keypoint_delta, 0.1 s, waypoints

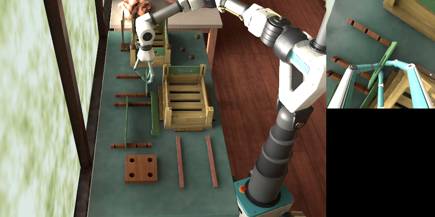R -59 1276 1494, 0 100 1, 100 0 4, 17, tips 0 -5 197, 17 11 200, -17 11 200. Base. Camera 1328, 2 71 71, 100 -2 0

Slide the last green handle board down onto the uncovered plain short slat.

R500495501506500499497500499t500503499i501499499m501498500 B500499500
